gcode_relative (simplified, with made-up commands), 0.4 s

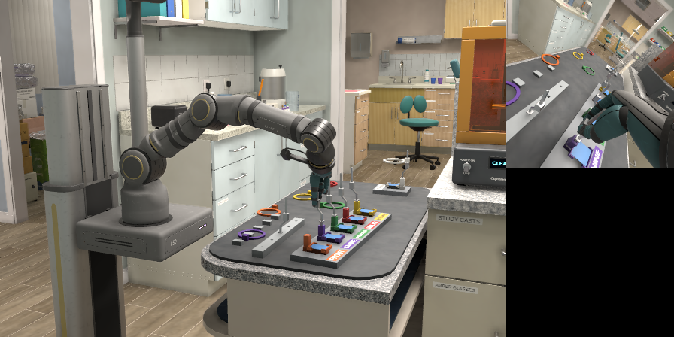R 543 58 123, -17 1 -99, 5 100 0, 2, tips 14 30 104, 14 51 105, 6 38 52. Base. Camera 970 -1258 481, -41 89 -19, 91 41 -1

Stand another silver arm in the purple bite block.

G91 G1 X-0.3 Y-0.2 Z-5.0 A0.0 B0.0 C0.0 S0.0
